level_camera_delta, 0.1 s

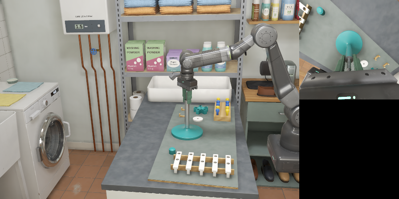R 170 622 1595, 0 100 0, -53 0 85, 24. Base. Camera 819, -1 36 93, 100 4 0

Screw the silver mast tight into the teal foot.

R499501500500559500476 B500500500
